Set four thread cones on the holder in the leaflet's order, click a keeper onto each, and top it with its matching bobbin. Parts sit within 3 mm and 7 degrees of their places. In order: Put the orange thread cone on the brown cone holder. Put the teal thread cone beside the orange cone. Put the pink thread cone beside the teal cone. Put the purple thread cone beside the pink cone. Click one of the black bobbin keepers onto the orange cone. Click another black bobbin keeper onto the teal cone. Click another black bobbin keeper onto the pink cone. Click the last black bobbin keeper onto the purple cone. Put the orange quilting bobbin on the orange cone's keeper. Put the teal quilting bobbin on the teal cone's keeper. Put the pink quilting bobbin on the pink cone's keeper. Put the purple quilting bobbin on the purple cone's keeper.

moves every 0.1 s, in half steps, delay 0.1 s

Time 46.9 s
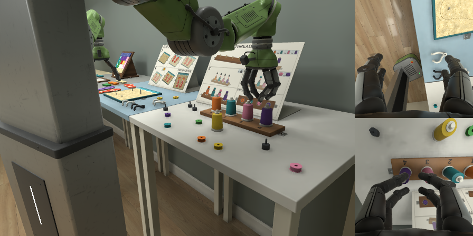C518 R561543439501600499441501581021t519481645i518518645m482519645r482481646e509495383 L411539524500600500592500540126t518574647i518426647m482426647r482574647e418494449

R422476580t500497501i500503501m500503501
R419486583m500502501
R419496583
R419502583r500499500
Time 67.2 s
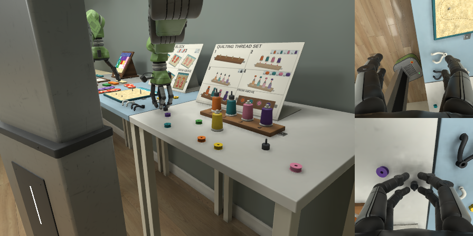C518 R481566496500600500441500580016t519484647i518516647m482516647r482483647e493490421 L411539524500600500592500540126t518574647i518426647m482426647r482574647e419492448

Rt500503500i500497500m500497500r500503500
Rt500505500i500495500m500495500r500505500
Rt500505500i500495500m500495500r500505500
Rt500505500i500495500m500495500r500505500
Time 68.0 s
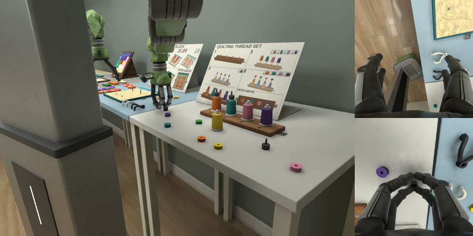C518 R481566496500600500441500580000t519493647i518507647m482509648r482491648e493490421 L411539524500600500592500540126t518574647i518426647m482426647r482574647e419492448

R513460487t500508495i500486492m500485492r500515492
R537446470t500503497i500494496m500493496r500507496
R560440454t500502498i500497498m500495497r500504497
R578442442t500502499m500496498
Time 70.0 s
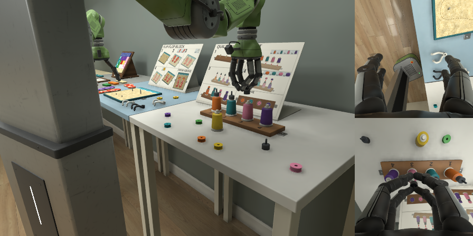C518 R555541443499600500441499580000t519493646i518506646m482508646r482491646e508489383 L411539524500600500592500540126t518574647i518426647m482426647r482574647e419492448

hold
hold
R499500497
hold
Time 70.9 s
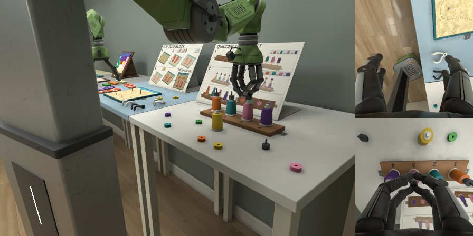C518 R556544442500600500441500580000t519493646i518506646m482508646r482491646e508490383 L411539524500600500592500540126t518574647i518426647m482426647r482574647e419492448

R499510497
R499510497
R499510497
R499510497
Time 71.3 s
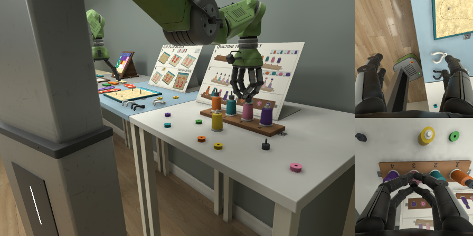C518 R556546442500600500441500580000t519493646i518506646m482508646r482491646e508491382 L411539524500600500592500540126t518574647i518426647m482426647r482574647e419492448

R499510497
R498514496
R498518496e500512500
R498522496e498516499 Le500500500
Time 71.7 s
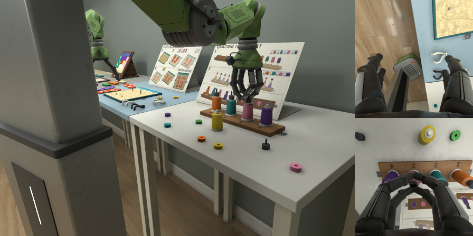C518 R556547442501600501441500581000t519493646i518506646m482508646r482491646e507492382 L411539524500600500592500540126t518574647i518426647m482426647r482574647e419492448

R496526495
R496530495
R496534495
R496536492
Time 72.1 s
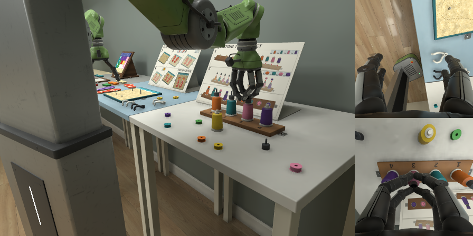C518 R556547442502600502441500581000t519493646i518506646m482508645r482491645e507493382 L411539523500600500592500540126t518574647i518426647m482426647r482574647e419492448

R504502501500500500500
R503500499498500503500
hold
hold
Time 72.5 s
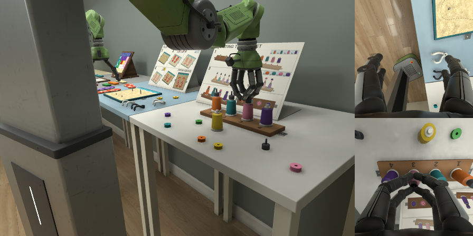C518 R556547443502600501441500581000t519493646i518506646m482508646r482491646e507493382 L411539524500600500592500540126t518574647i518426647m482426647r482574647e419492448

hold
hold
R499504497
R499504497499500502500
R499502494496500502500t500500499i500499499m500498499r500503499
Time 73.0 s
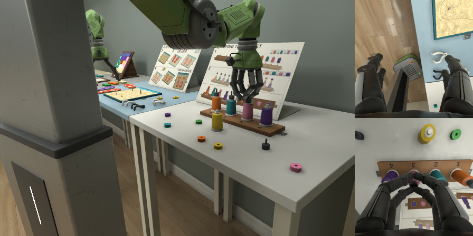C518 R556547443501600501441500581000t519493646i518506646m482508646r482491646e507493382 L411539524500600500592500540126t518574647i518426647m482426647r482574647e419492448

Rt500496500i500504500m500503500r500498500
Rt500492501i500509501m500507501r500493501
R498500496t500492501i500509501m500507501r500492501
R499484497m500508502r500492502
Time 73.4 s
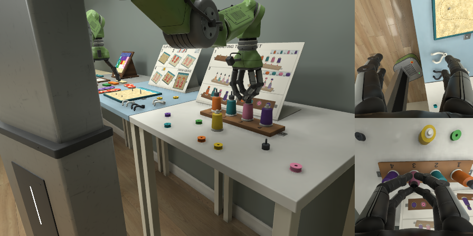C518 R556547442501600500441501581008t519487646i518511646m482510645r482490645e508492382 L411539524500600500592500540126t518574647i518426647m482426647r482574647e419492448

R502464497t500498500m500507501r500494501
R517448490502490501500m500503500r500498500e510490507
R532444478499480502500m500500499r500501500e515490510
R550460466498472503500m500499500r500501500e524492511
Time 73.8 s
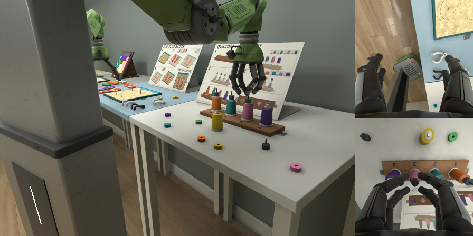C518 R558540441500600500437500578016t519484646i518516647m482517647r482483647e509490383 L411539524500600500592500540126t518574647i518426647m482426647r482574647e419492448

R564482459498466503500
R560504458499472502500
R550508466500482500500
R529508479498490499500
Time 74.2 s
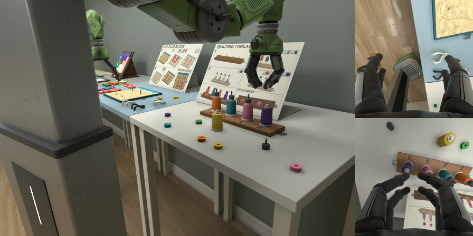C518 R570537433498600499423499563016t519484646i518516647m482517647r482484647e514491385 L411539524500600500592500540126t518574647i518426647m482426647r482574647e419492448

R510502490
hold
hold
hold
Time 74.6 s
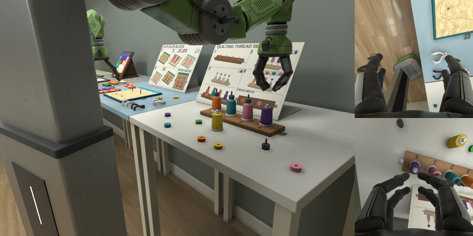C518 R572537431499600498421500561016t519484646i518516647m482516647r482484647e515491385 L411539524500600500592500540126t518574647i518426647m482426647r482574647e419492448

hold
R500500500
hold
hold
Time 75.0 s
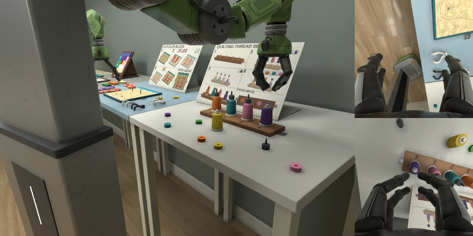C518 R572537432499600498421500561016t519484646i518516647m482516647r482484647e515491385 L411539524500600500592500540126t518574647i518426647m482426647r482574647e419492448

R498500499
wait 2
B498501497
B492506485
B483514467
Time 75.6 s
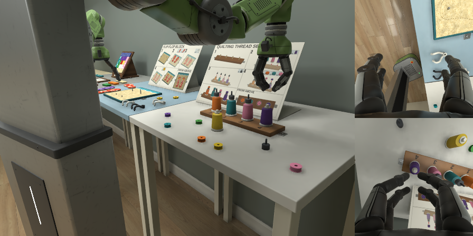C518 R572538430499600498422500562016t519484646i518516647m482516647r482484647e513491384 L412539524500600500592500538126t518574647i518426647m482426647r482574647e418492448

R493496496 B474522450
B469528440
B467529437
B469527441
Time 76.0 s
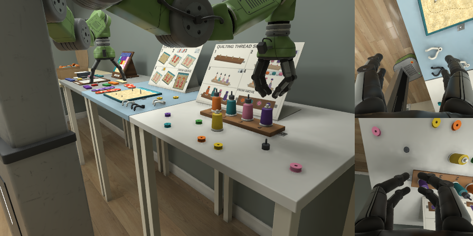C518 R561537405499600499433500574016t519484646i518516647m482516647r482484647e496491370 L419539524500600500597500523126t518574647i518426647m482426647r482574647e413492449

B475521453
B484513469
hold
hold
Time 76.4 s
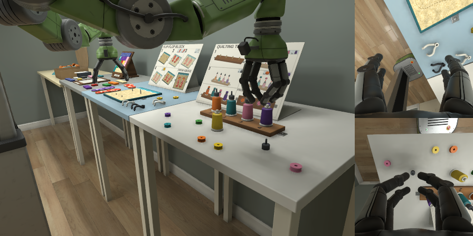C518 R552537392499600499440500580016t519484646i518516647m482516647r482484647e485491363 L422539525500600500599500513126t518574647i518426647m482426647r482574647e410492450

hold
hold
hold
hold
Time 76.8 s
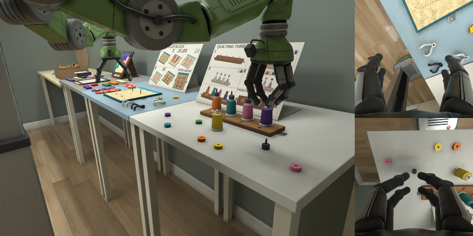C518 R555538393498600499440500580016t519484646i518516647m482516647r482484647e486491363 L424539525500600500599500514126t518574647i518426647m482426647r482574647e410492450

hold
hold
hold
hold
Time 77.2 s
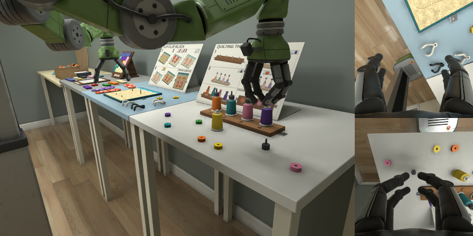C518 R553537393499600499440500580016t519484646i518516647m482516647r482484647e486491363 L423539525500600500599500514126t518574647i518426647m482426647r482574647e410492450

R501516498 Le499490497
R499534497
R498558496501500498500
R498572496502502497500
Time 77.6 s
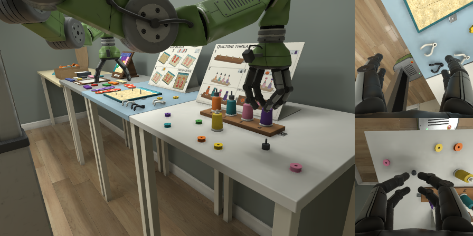C518 R554544393498600499440500580016t519484646i518516647m482516647r482484647e485494363 L423539524500600500599500514126t518574647i518426647m482426647r482574647e410491450

R501568496
R502552497
R501528498501500498500
hold
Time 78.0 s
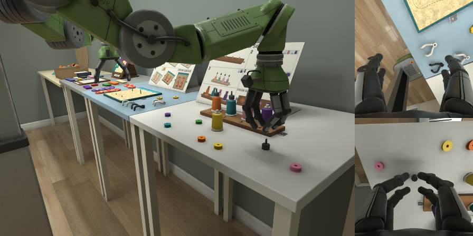C518 R554556393499600499441500581016t519484646i518516647m482516647r482484647e484499362 L423539525500600500599500514126t518574647i518426647m482426647r482574647e410491450

hold
hold
hold
hold
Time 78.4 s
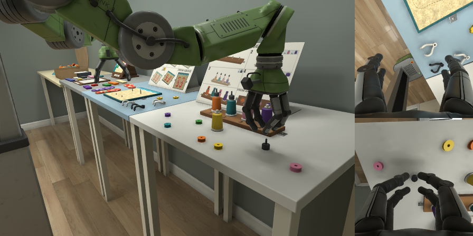C518 R554555393500600500441500581016t519484646i518516647m482516647r482484647e484499362 L423539525500600500599500514126t518574647i518426647m482426647r482574647e410491450

R498500499
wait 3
R497510498e497492498 Le500490500
R497524498e497500498 Le500488500
R497536498
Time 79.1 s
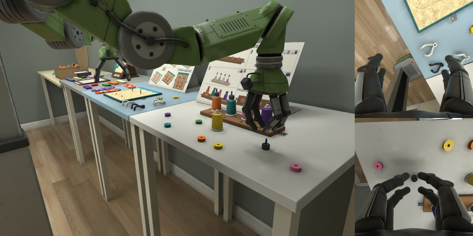C518 R554557393500600500441500581016t519484646i518516647m482516647r482484647e483499362 L423539525500600500599500514126t518574647i518426647m482426647r482574647e410489450

R497540498
R498532499501500498500
R498526499
R498514499
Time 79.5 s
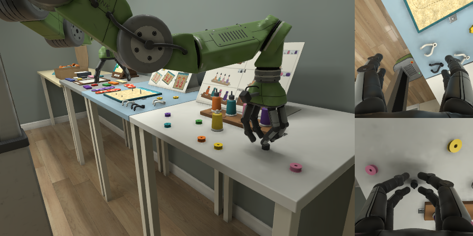C518 R554565392500600500441500581016t519484646i518516647m482516647r482484647e483501362 L423539525500600500599500514126t518574647i518426647m482426647r482574647e410489449

hold
hold
Rt500502500i500497500m500497500r500503500
Rt500505500i500495500m500495500r500505500
Ri500495500m500495500r500505500
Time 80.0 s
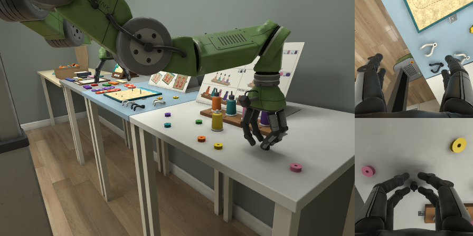C518 R554566392500600500441500581014t519485646i518515647m482515647r482485647e483502362 L423539525500600500599500514126t518574647i518426647m482426647r482574647e410489449

Rt500505500i500494500m500495500r500506500
Rt500505500i500494500m500495500r500506500
Rt500505500i500494500m500495500r500506500
R498496499t500505500i500495500m500499500r500501500
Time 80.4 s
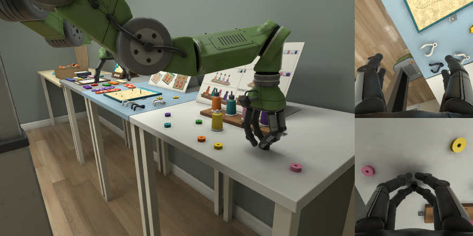C518 R554566393500600500441500581000t519492646i518508647m482510647r482491647e483502362 L423539525500600500599500514126t518574647i518426647m482426647r482574647e410489449

R500482500t500502499i500496498m500495498r500505498
R502464504t500508495i500486492m500485492r500515492
R509444523t500502498i500495497m500493497r500507497
R514432543m500495498
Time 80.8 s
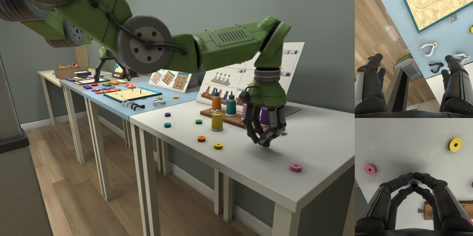C518 R554561393500600500441500581000t519493646i518505646m482509646r482492647e484499363 L423539525500600500599500514126t518574647i518426647m482426647r482574647e410489449

R522430563
R526436576t500502499i500497498
R529444582
R529452585
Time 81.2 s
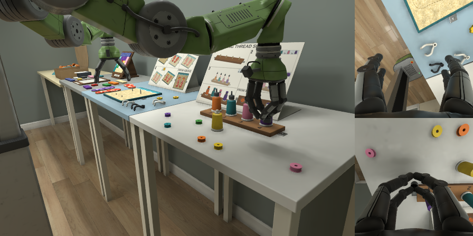C518 R559547407500600500441500581000t519493646i518506646m482509647r482492647e494492371 L423539525500600500599500514126t518574647i518426647m482426647r482574647e410489449

R529462582
R526474576
R519496554
R510512531
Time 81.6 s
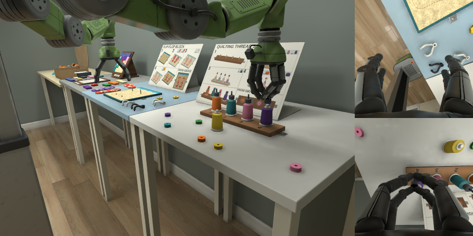C518 R565541424500600499441500581000t519493646i518506646m482509647r482492647e503486381 L423539525500600500599500514126t518574647i518426647m482426647r482574647e410489449

R502514511
hold
hold
hold
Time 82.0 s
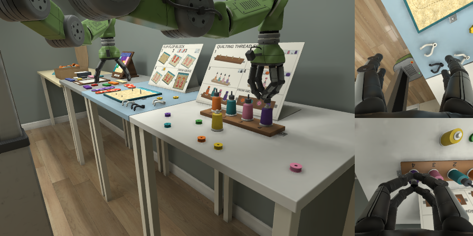C518 R566543427500600500441500581000t519493646i518506646m482509647r482492647e504487381 L423539525500600500599500514126t518574647i518426647m482426647r482574647e410489449

hold
hold
R499502497
R501504496
R501508496
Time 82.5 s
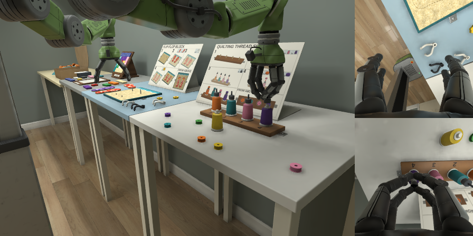C518 R566543427500600500441500581000t519493646i518506646m482509647r482492647e504487381 L423539525500600500599500514126t518574647i518426647m482426647r482574647e410489449

R499510497
R498510499
R498510499
R499510497
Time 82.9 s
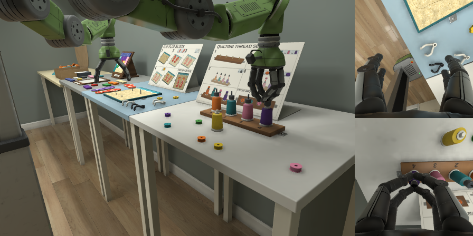C518 R566545427500600500441500581000t519493646i518506646m482509647r482492647e504488381 L423539525500600500599500514126t518574647i518426647m482426647r482574647e410489449

R499510497
R498510496i500496499
R497514498
R495518497
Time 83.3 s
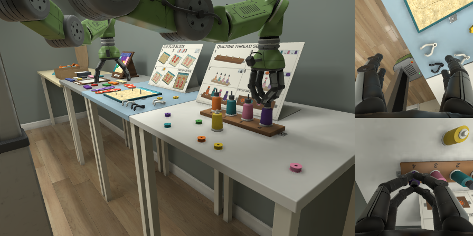C518 R566547427501600500441500581000t519493646i518506646m482509646r482492647e504489381 L423539525500600500599500514126t518574647i518426647m482426647r482574647e410489449

R496522495
R496526495
R495530494
R495534494
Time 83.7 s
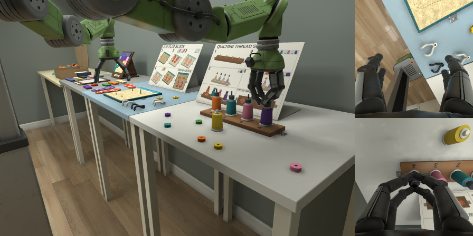C518 R566547427502600501441500581000t519493646i518506646m482510646r482492646e503489381 L423539524500600500599500514126t518574647i518426647m482426647r482574647e410489450

R495538494
R493540493
R504502501500500500500
hold
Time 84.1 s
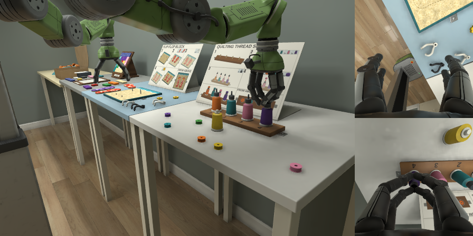C518 R566547427503600502441500581000t519493646i518506646m482509645r482492645e503490380 L423539524500600500599500514126t518574647i518426647m482426647r482574647e410489449

R504504501
hold
hold
hold
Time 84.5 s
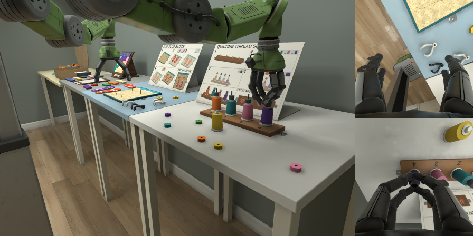C518 R567547427503600502441500581000t519493646i518506646m482509646r482492646e503489380 L423539525500600500599500514126t518574647i518426647m482426647r482574647e410489449

hold
L501500498
Rt500501500i500498499m500496499r500504499
R499504497t500494501i500506500m500503500r500496500
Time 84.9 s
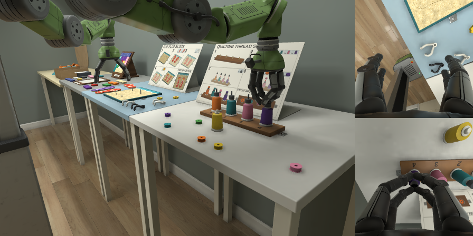C518 R567547427503600502441500581000t519493646i518506646m482510646r482493646e503489381 L423539525500600500599500514126t518574647i518426647m482426647r482574647e410489449

Rt500485500i500516500m500512500r500486500
Rt500483500i500519500m500516500r500482500
R492500494m500516501r500482501
R475498490m500512501r500491500
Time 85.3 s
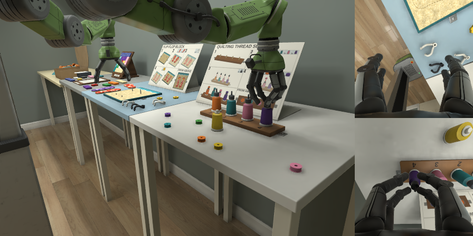C518 R567548427503600502441500581027t519477646i518521646m482520646r482479646e502490380 L423539525500600500599500514126t518574647i518426647m482426647r482574647e410489449

R452496485m500504500r500497500
R428496478499500502500m500500501
R413498472m500499500r500501500
R405500469m500499500
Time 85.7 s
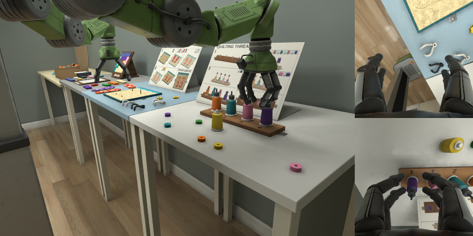C518 R556547424503600501441500581035t519474646i518525646m482527647r482474646e492492374 L423539525500600500599500514126t518574647i518426647m482426647r482574647e410489449

R402502470498500503500
R400506469
R402510470499500504500
R402514470499500504500
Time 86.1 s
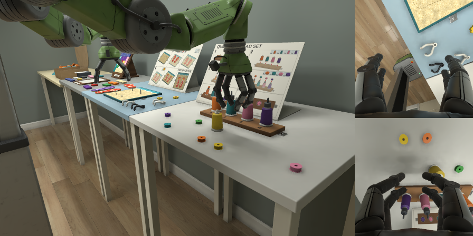C518 R535548418502600500441501581035t519474646i518526646m482526646r482475646e477493363 L423539525500600500599500514126t518574647i518426647m482426647r482574647e410489449

R405520469
R408530469498500503500
R425536475
R451540483499500504500
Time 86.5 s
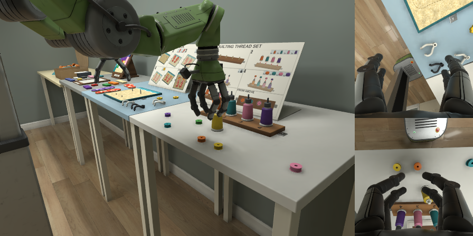C518 R516552412501600500441501581035t519474646i518526646m482526646r482475646e466494352 L423539524500600500599500514126t518574647i518426647m482426647r482574647e410489450

R475534490
R491518496
hold
hold
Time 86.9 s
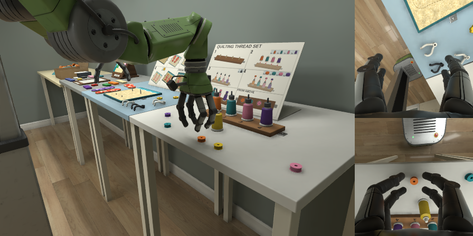C518 R511558410499600499441500581035t519474646i518526646m482526646r482475646e464495350 L423539525500600500599500514126t518574647i518426647m482426647r482574647e410489449

hold
hold
R499514497501498498500
R501530498
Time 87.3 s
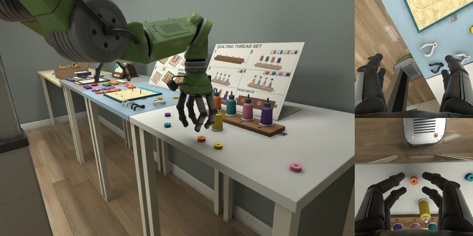C518 R511559410499600500441500581035t519474646i518526646m482526646r482475646e464495350 L423539525500600500599500514126t518574647i518426647m482426647r482574647e410489449

R501540498
R500542500501500498500
R500538500
R498530499
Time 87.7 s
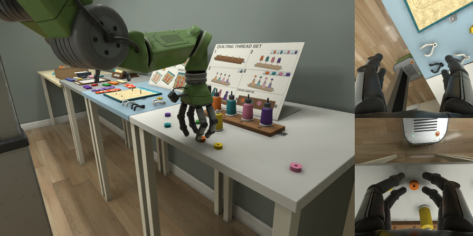C518 R512567411500600500440500580035t519474646i518526646m482526646r482475646e465498350 L423539525500600500599500514126t518574647i518426647m482426647r482574647e410489449

R499516497
hold
hold
Rt500502500i500498500m500497500r500502500
Rt500504500i500496500m500495500r500504500
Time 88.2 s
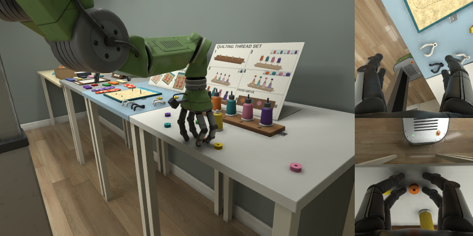C518 R512570411500600500440500580035t519475646i518525646m482525646r482475646e465499350 L423539525500600500599500514126t518574647i518426647m482426647r482574647e410489449

Rt500504500r500504500
Rt500504500i500496500m500495500r500504500
Rt500504500i500496500m500495500r500504500
Rt500504500i500496500r500504500
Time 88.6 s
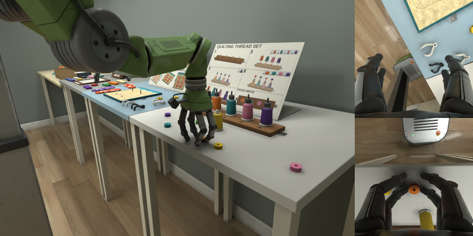C518 R512570411500600500440500580025t519480646i518521646m482520647r482480646e465499350 L423539525500600500599500514126t518574647i518426647m482426647r482574647e410489449

Rt500501500i500498500r500502500
Rt500507497i500489496m500488495r500512496
R498496499t500514494i500479491m500477490r500523490
R501480503t500518491i500474487m500471485r500529485
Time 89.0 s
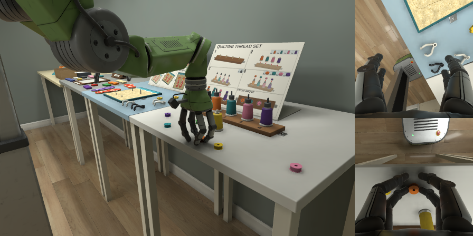C518 R512569411500600500440500580005t519489643i518509643m482517646r482482646e465499350 L423539525500600500599500514126t518574647i518426647m482426647r482574647e410489449

R503460509t500512495i500483492m500473487r500527487
R512442535t500491505i500513506m500500501r500500501
R520432560t500490505i500514507r500500502
R527432581m500500501
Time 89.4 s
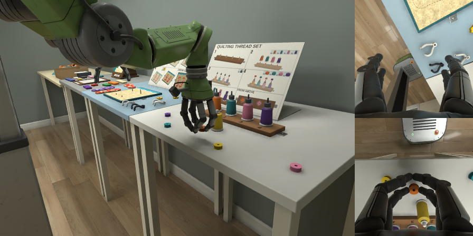C518 R514559418500600500440500580009t519486646i518511645m482518647r482481647e469496355 L423539524500600500599500514126t518574647i518426647m482426647r482574647e410489449

R531438589
R532442595r500503499e554480585
R532446595500502500500r500503499e551478588
R532450595m500497500r500504499
